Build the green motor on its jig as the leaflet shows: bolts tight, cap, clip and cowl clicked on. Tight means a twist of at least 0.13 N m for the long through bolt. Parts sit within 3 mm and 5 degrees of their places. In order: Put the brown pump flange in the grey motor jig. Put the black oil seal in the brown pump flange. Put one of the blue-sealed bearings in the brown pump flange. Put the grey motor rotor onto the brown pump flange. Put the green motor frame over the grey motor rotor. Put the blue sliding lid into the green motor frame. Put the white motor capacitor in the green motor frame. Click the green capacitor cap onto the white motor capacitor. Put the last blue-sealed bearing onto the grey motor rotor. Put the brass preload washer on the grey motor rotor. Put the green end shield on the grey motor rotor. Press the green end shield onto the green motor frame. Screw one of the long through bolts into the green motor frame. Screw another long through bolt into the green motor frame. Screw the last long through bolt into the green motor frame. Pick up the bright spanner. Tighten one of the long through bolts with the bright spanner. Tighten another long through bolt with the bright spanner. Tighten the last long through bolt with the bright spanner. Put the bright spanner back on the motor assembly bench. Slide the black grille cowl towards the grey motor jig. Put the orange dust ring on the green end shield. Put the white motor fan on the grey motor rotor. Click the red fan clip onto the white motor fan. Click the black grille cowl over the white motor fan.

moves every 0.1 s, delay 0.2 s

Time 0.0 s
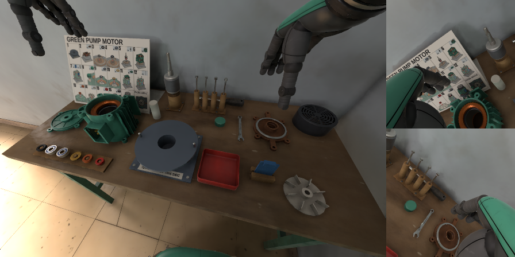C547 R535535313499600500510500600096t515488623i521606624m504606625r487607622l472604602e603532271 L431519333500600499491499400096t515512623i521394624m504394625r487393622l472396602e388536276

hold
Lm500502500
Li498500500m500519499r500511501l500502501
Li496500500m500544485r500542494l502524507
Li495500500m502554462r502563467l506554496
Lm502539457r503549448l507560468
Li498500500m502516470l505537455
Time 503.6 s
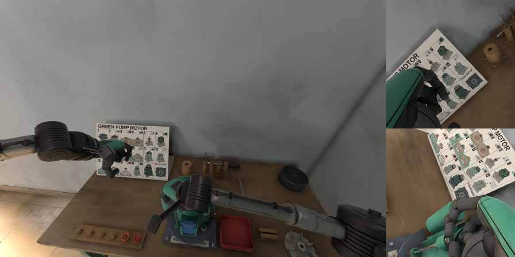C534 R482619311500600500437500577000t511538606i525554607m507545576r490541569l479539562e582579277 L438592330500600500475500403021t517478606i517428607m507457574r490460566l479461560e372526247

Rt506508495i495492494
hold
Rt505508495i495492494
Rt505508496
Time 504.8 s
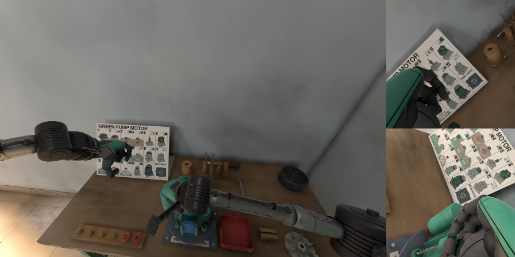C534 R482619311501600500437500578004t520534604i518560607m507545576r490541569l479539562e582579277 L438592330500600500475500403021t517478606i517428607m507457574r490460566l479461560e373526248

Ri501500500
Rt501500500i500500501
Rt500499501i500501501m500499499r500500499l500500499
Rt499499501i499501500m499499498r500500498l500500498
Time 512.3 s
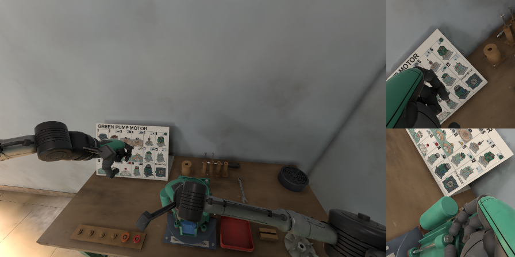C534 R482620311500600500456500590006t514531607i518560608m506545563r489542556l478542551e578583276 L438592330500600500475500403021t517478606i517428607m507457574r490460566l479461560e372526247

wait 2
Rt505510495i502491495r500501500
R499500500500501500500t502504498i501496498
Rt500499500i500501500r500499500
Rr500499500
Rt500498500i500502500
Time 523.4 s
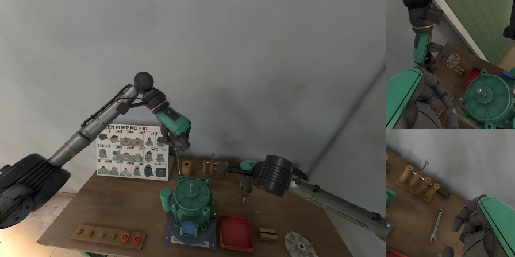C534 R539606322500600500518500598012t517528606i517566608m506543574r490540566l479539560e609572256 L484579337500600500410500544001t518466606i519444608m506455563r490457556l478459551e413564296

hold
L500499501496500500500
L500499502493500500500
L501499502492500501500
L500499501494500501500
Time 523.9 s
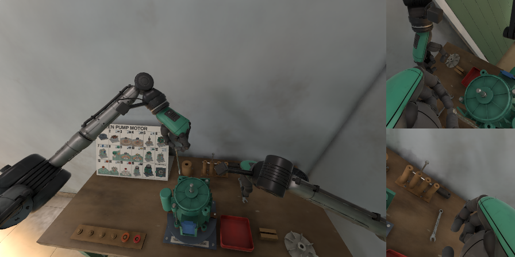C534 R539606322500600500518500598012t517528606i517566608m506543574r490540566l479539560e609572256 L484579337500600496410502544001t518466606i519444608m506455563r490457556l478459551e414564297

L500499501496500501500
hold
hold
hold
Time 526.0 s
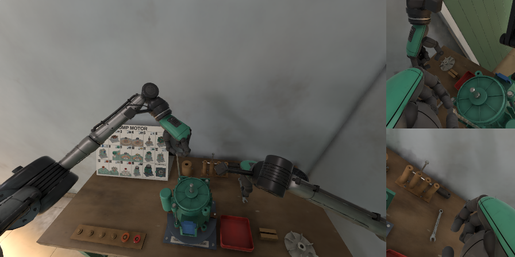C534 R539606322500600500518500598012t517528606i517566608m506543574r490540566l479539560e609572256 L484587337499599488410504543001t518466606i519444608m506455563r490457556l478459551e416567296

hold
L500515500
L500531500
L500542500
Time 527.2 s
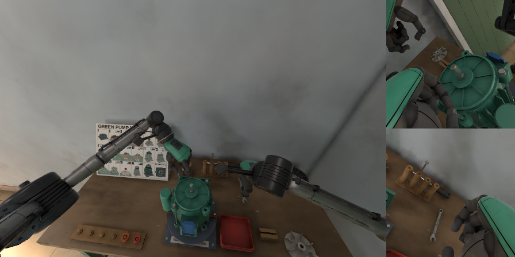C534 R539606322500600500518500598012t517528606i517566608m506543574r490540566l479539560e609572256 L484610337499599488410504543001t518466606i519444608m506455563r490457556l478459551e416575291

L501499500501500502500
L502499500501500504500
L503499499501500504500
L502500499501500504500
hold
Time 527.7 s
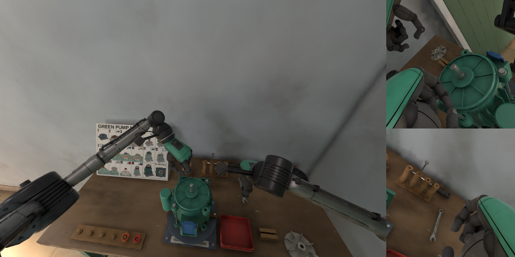C534 R539606322500600500518500598012t517528606i517566608m506543574r490540566l479539560e609572256 L484610337496599489410501543001t518466606i519444608m506455563r490457556l478459551e417574292

L500499500
hold
hold
hold
L500501500
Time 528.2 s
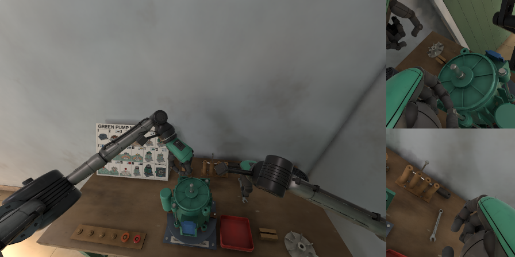C534 R539606322500600500518500598012t517528606i517566608m506543574r490540566l479539560e609572256 L485610337493599489410498543001t518466606i519444608m506455563r490457556l478459551e417574292

L500503500499500500500
L500505500
L500506500
L500506500
L500506500
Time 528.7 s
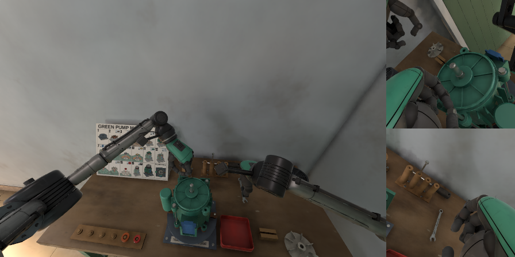C534 R539606322500600500518500598012t517528606i517566608m506543574r490540566l479539560e609572256 L485612337493599488410499543001t518466606i519444608m506455563r490457556l478459551e418574292

L500506500499500499500
L500506500
L500506500
L500506500
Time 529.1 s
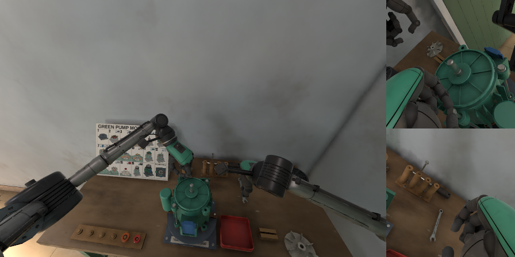C534 R539606322500600500518500598012t517528606i517566608m506543574r490540566l479539560e609572256 L485615337494599487410500543001t518466606i519444608m506455563r490457556l478459551e418575292

L500506500
L500506500
L500506500
L500505500
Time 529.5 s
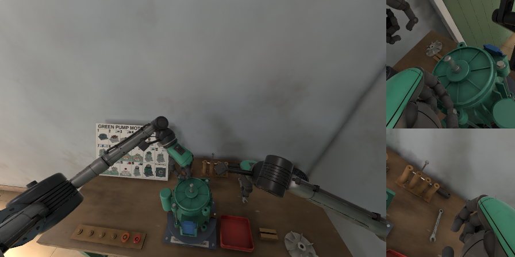C534 R539606322500600500518500598012t517528606i517566608m506543574r490540566l479539560e609572256 L485617337494599487410500543001t518466606i519444608m506455563r490457556l478459551e419576292

L500504500
hold
L500499500t500495498
hold
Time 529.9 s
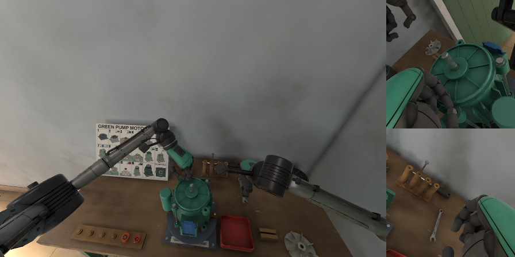C534 R539606322500600500518500598012t517528606i517566608m506543574r490540566l479539560e609572256 L485619337494599487410500543001t518466606i519444608m506455563r490457556l478459551e419576291

hold
L500500500
hold
hold
hold
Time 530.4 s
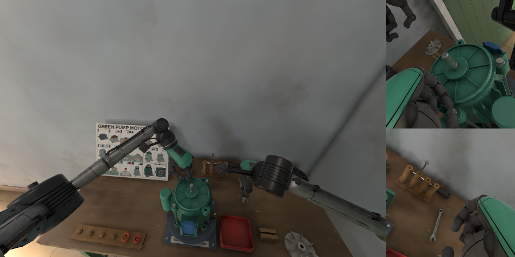C534 R539606322500600500518500598012t517528606i517566608m506543574r490540566l479539560e609572256 L485619337494599488410500543001t518466606i519444608m506455563r490457556l478459551e419576291

Lt500498499i501503498
Lt500499500i500501500
Lt500501500i500499500
Lt500502500i500498500
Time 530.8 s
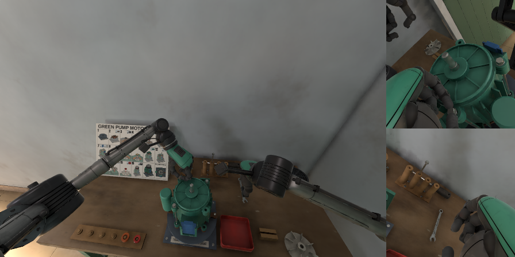C534 R539606322500600500518500598012t517528606i517566608m506543574r490540566l479539560e609572256 L485619337494599488410500543002t518466607i519444608m506455563r490457556l478459551e419576291

Lt500503500i500497500
Lt500503500i499496500
Lt500505500i499491500m500501504r500501502l500501502
Lt500502500i498491500m500501506r500502506l501502505
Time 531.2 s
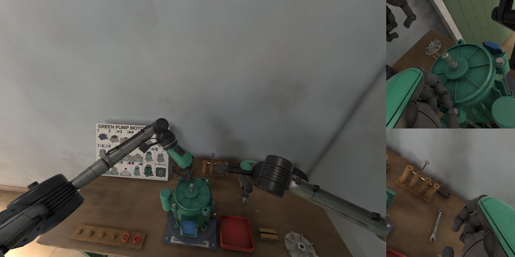C534 R539606322500600500518500598012t517528606i517566608m506543574r490540566l479539560e609572256 L485619337494599487410500543006t518469607i519441608m506455563r490457556l478459551e419576291

Lm500500506r500500505l500501504
Li499497500m500500506r500501503
Lm500501505r500500502l500500502
Lm500501504r500500502
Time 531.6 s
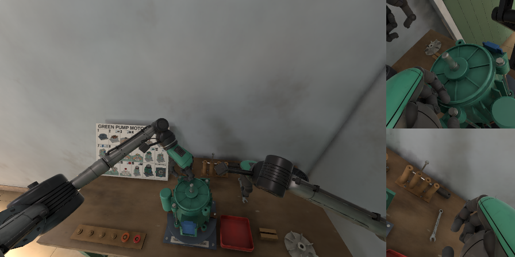C534 R539606322500600500518500598012t517528606i517566608m506543574r490540566l479539560e609572256 L485619337494599488410500543012t518471607i517433608m506455569r490458561l478460555e419576291

L500500500500498500500i500501500r500500502
L499499500501495500500i500502500r500500502l501500502
L499499500501491500500r500500502
L499498499502486500500i500502500r500500502
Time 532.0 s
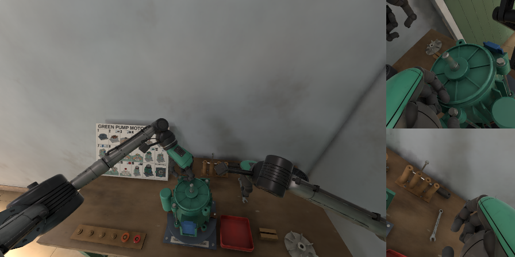C534 R539606322500600500518500598012t517528606i517566608m506543574r490540566l479539560e609572256 L485619337494599488409500541011t518471607i517433608m506457574r490459564l478460557e418577291

L499498499502482500500l500500501
L499497500503481500500r500501501l500501501
L499498500502481500500
L499498500502480500500
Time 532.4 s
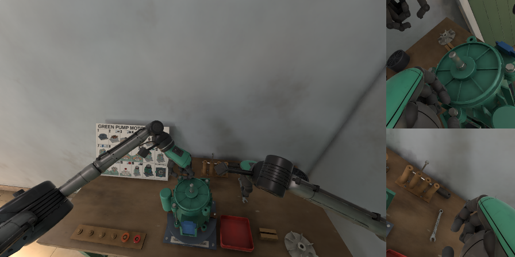C534 R539606322500600500518500598012t517528606i517566608m506543574r490540566l479539560e609572256 L484618337496599489403498523010t518471607i517435608m506457574r490459565l479460559e414578288

L499498500502480500500
L499498500503480500500
L499500500503480500500
L499501499503481500500
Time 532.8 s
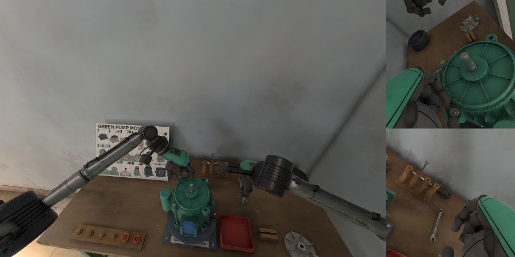C534 R539606322500600500518500598012t517528606i517566608m506543574r490540566l479539560e609572256 L484617338498600491400497495010t518471607i517435608m506457574r490460566l478461560e408579283

L500501499503481500500
L499502500503480500500
L499502500502480500500
L499502500502482500500
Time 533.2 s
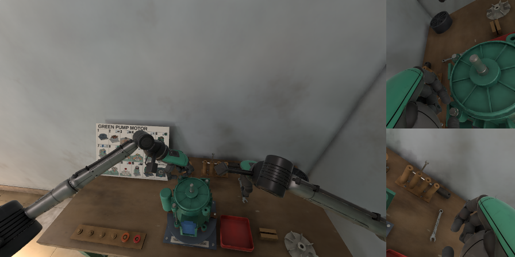C534 R539606322500600500518500598012t517528606i517566608m506543574r490540566l479539560e609572256 L484618338499600496406498465010t518471607i517435608m506457574r490460566l478461560e402580276

L500502500502484500500
L500502500502486500500
L500501500502488500500
L500501500502491500500
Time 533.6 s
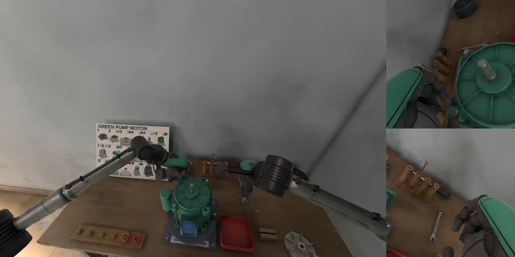C534 R539606322500600500518500598012t517528606i517566608m506543574r490540566l479539560e609572256 L484619338500600498417499444010t518471607i517435608m506457574r490460566l478461560e400582273

L500500500501494500500
hold
L500500500
hold
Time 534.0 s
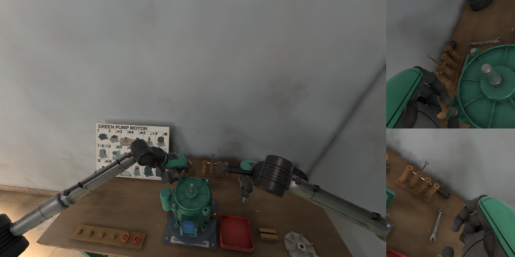C534 R539606322500600500518500598012t517528606i517566608m506543574r490540566l479539560e609572256 L484619338500600500423500437010t518471607i517435608m506457574r490460566l478461560e400582271

hold
L500500498
L500501496
hold
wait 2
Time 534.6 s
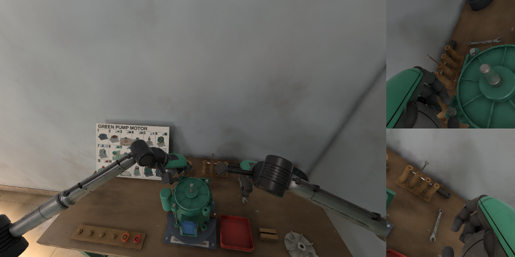C534 R539606322500600500518500598012t517528606i517566608m506543574r490540566l479539560e609572256 L484619337500600500423500437010t518471607i517435608m506457574r490460566l478461560e400582271

Lt500498500i501503500
Lt500495500i501505500
hold
Li500505500
Lt500498500i500505500
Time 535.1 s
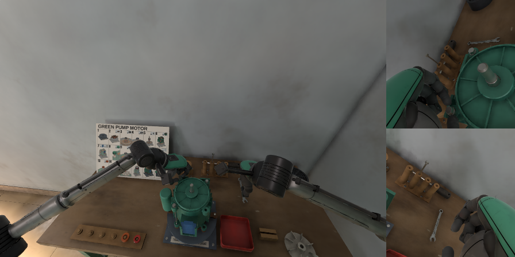C534 R539606322500600500518500598012t517528606i517566608m506543574r490540566l479539560e609572256 L484619337500600500423500437006t518468607i518438608m506457574r490460566l478461560e400582271

Li501505500
Lt500498500i500500499
Lt500497499i500499499
Lt500500499i500503499
Lt500497497i501507497m500500498r500500498l501499498
Lt501494496i502511495m500500497r500500497
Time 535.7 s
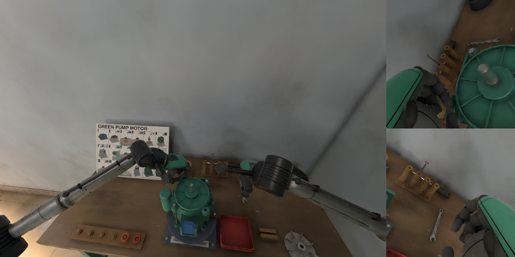C534 R539606322500600500518500598012t517528606i517566608m506543574r490540566l479539560e609572256 L484619337500600500423500437001t518465606i518441608m506456574r490460566l478461559e400583271

Lt501493496i502511494m500500497r500500497l501500497
Lt501492496m500500497r500500497l500500497
Lm500500497r500500497
Lm500500497r500500497l500499498
Lm500500497r500500497l501499498
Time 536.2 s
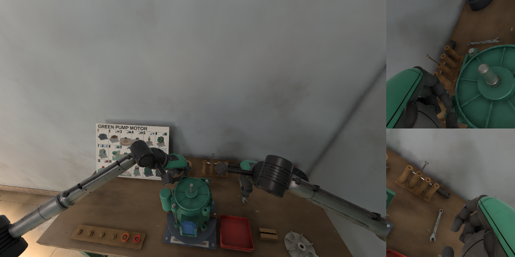C534 R539606322500600500518500598012t517528606i517566608m506543574r490540566l479539560e609572256 L484619337500600500423500437001t518465606i518443608m506456570r490460562l479461556e400582271

hold
Li502511494m500500497r500499497l500499498
hold
hold
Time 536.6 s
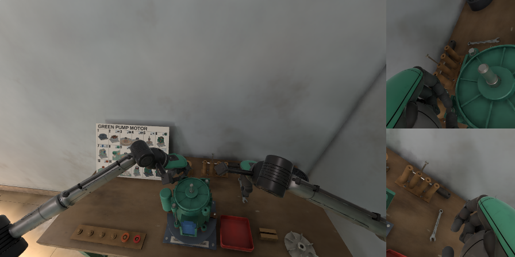C534 R539606322500600500518500598012t517528606i517566608m506543574r490540566l479539560e609572256 L484619337500600500423500437001t518465606i518443608m506456566r490460558l479459553e400582271

Lm500499498r500499499l500499499
hold
hold
Lr499499499
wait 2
Lt501495497i501504497m500500501r500501501l500500501
Lt500502500i500496500m500500502r501501502l500501502
Lt500503500i500495500m500500503r501501503
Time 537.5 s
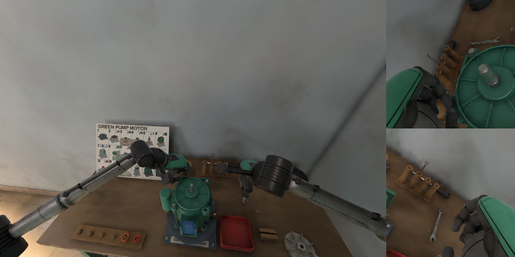C534 R539606322500600500518500598012t517528606i517566608m506543574r490540566l479539560e609572256 L484619337500600500423500437001t518465606i518443609m506455563r490458556l478458551e400582271

Lt501503500m500500503l501501502
Li499498500r500500502
Lm500500502l501500502
Lt501499500i500501500r500500502
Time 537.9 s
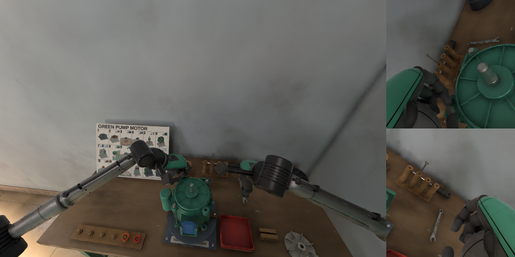C534 R539606322500600500518500598012t517528606i517566608m506543574r490540566l479539560e609572256 L484619337500600500423500437006t518467605i518438608m506455567r491459559l479459554e400582271

Lt501496499i501505499l500500501
Lt500491497i502511497m500500501
Lt500488496i502514495
Lt498491497m500500501l500500501
Lt498490496r500500501
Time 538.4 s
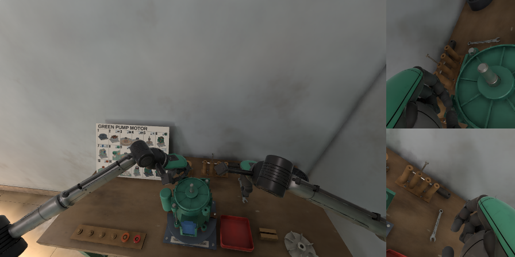C534 R539606322500600500518500598012t517528606i517566608m506543574r490540566l479539560e609572256 L484619337500600500423500437000t519464605i518442609m506455568r491459561l478459555e400582271

Li503512493m500500501
hold
Lt499489495
Lt499489495i498511494
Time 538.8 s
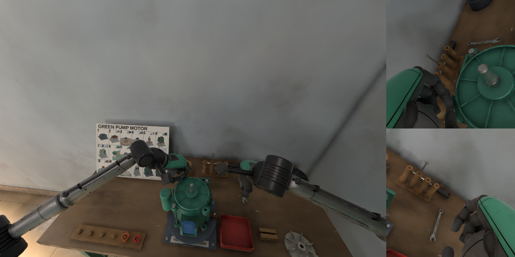C534 R539606322500600500518500598012t517528606i517566608m506543574r490540566l479539560e609572257 L484619337500600500423500437000t516463606i523444609m506456569r491459562l478459556e400582271

Lt500489495i497511494
Lt501488495
Li502511494
Lt496499500i508502499
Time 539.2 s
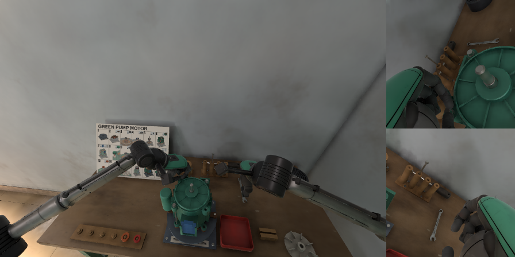C534 R539606322500600500518500598012t517528606i517566608m506543574r490540566l479539560e609572257 L484619337500600500422500437000t513462606i518443610m506456569r491459562l478459556e399583271

Lt494502500i508499499
Lt494503500i505497500
Lt499504500i501495500
L502499499t506504500i497494501
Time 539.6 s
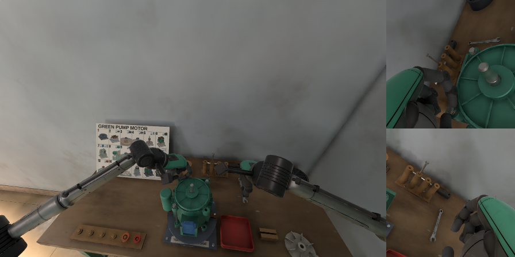C534 R539606322500600500518500598012t517528606i517566608m506543574r490540566l479539560e609572256 L484619337500600500423500437000t508462606i526445608m506456569r491459562l478459556e400582271

Lt510503500i492493501m500500501
Lt510502500i492496501
Lt506499499i495502499
Lt502494497i499509497
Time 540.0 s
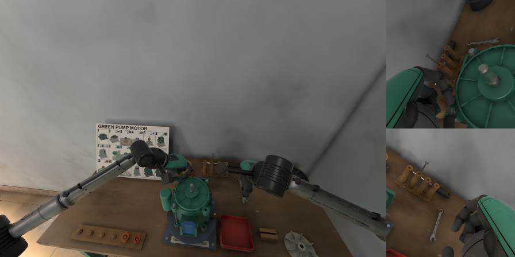C534 R539606322500600500518500598012t517528606i517566608m506543574r490540566l479539560e609572257 L484619337500600500423500437005t515467606i521438609m506456570r491459562l478459556e400583271

Lt501489496i502513495
Lt498489496i502512495
hold
Li502511495
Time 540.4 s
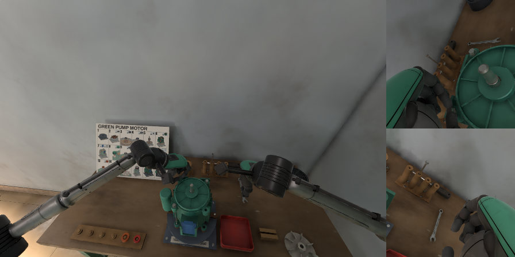C534 R539606322500600500518500598012t517528606i517566608m506543574r490540566l479539560e609572256 L484619337500600500423500437000t518464605i519443608m506456570r491459562l478459556e400582271

Lt500489495
Lt500489495
Lt499488494
hold
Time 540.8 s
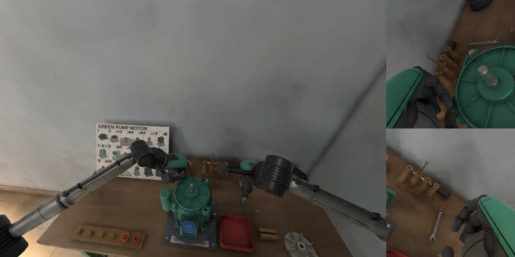C534 R539606322500600500518500598012t517528606i517566608m506543574r490540566l479539560e609572257 L484619337500600500423500437000t516463606i519443609m506456570r491459562l478459556e400582271

Lt500487495i503512495
Lt500487495
Lt495498500i505503499
Lt494501500i502497500
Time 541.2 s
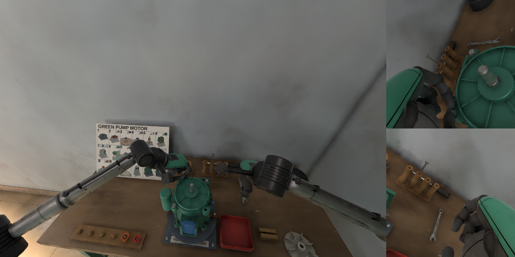C534 R539606322500600500518500598012t517528606i517566608m506543574r490540566l479539560e609572257 L484619337500600500423500437000t513462606i525448608m506456570r491459562l478459556e400582271

Lt494504500i504493501
Lt497504500i502494501
L500500500t503504500i498494501
Lt508504500i493494501
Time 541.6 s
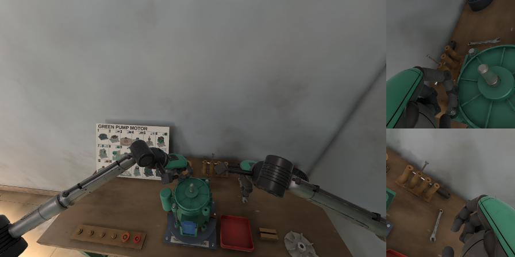C534 R539606322500600500518500598012t517528606i517566608m506543574r490540566l479539560e609572256 L484619337500600500423500437000t507463606i527445608m506456570r491459562l478459556e400582271

Lt511503500i491496501
Lt508501500i494500500
Lt504496498i498506498
Lt501490496i501511496
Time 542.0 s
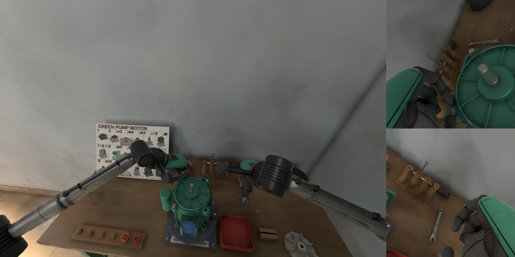C534 R539606322500600500518500598012t517528606i517566608m506543574r490540566l479539560e609572256 L484619337500600500423500437005t518467606i519439609m506456570r491459562l478459556e400582271

Lt501488495i502513495
Lt498490496
hold
Lt498489495i502512494
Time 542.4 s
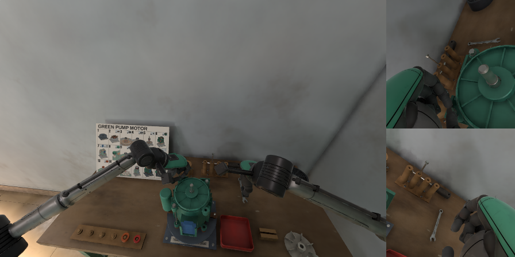C534 R539606322500600500518500598012t517528606i517566608m506543574r490540566l479539560e609572256 L484619337500600500423500437000t519464605i518442609m506456570r491459562l478459556e400582271

hold
Lt499488494
hold
Lt500487494i503512494
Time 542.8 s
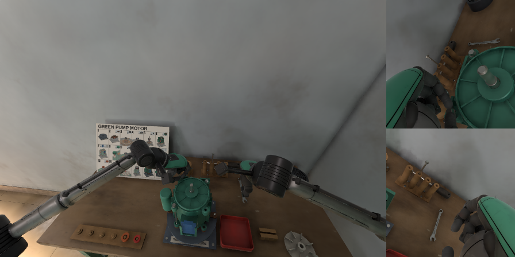C534 R539606322500600500518500598012t517528606i517566608m506543574r490540566l479539560e609572257 L484619337500600500423500437000t515464606i518442609m506456570r491459562l478459556e399582271

hold
Lt501487495
Lt495500500i504501499
Lt493502500i505499499
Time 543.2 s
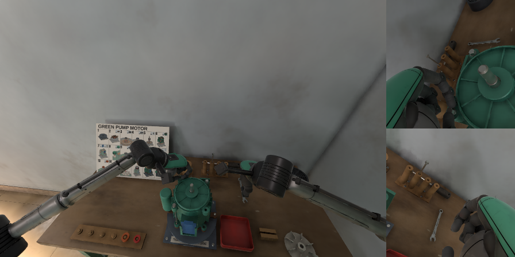C534 R539606322500600500518500598012t517528606i517566608m506543574r490540566l479539560e609572257 L484619337500600500423500437000t513462606i524444609m506456570r491459562l478459556e400582271

L500501501t494503500i504498500
Lt500504500i500495501
Lt507504500i495494501
Lt511503499i491495500
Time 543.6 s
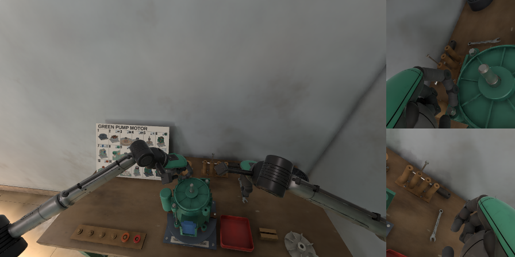C534 R539606322500600500518500598012t517528606i517566608m506543574r490540566l479539560e609572256 L484619337500600500423500437000t507464606i527443608m506456570r491459562l478459556e399582271

Lt509502500i492498500
Lt505498499i496503499
Lt502493498i500509497
Lt501488496i502513495
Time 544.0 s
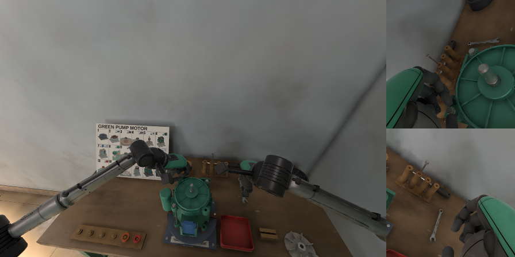C534 R539606322500600500518500598012t517528606i517566608m506543574r490540566l479539560e609572256 L484619337500600500423500437004t518467606i518439608m506456570r491459562l478459556e399582271

L500499500t498490496i502512495
hold
Lt498490495
Lt499489494i503512493
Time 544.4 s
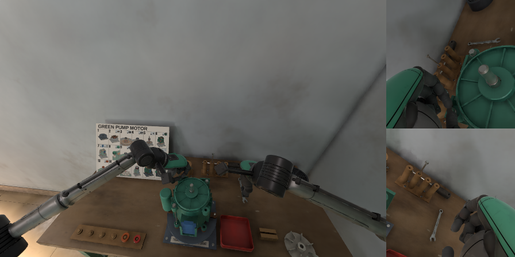C534 R539606322500600500518500598012t517528606i517566608m506543574r490540566l479539560e609572257 L484619337500600500423500437000t517464606i518442609m506456570r491459562l478459556e400582271

hold
Lt500488495i501512494
hold
Lt501488495
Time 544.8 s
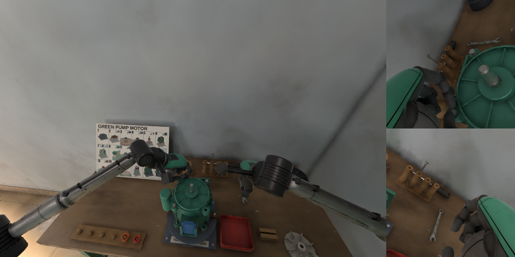C534 R539606322500600500518500598012t517528606i517566608m506543574r490540566l479539560e609572256 L484619337500600500423500437000t514463606i523444609m506456570r491459562l478459556e400582271

hold
Lt497499500i505502499
Lt494501500i506500499
Lt493502500i506498499
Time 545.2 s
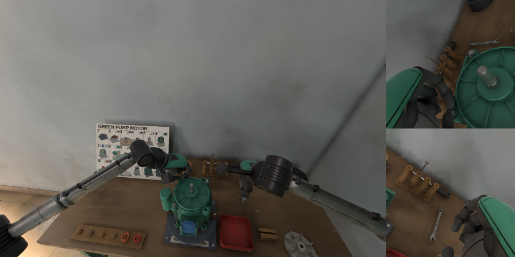C534 R539606322500600500518500598012t517528606i517566608m506543574r490540566l479539560e609572257 L484619337500600500423500437000t513462606i523444610m506456570r491459562l478459556e399582271

Lt498503500i502497500
Lt504504499i497495500
Lt509504499i492495500
Lt511503500i491496500
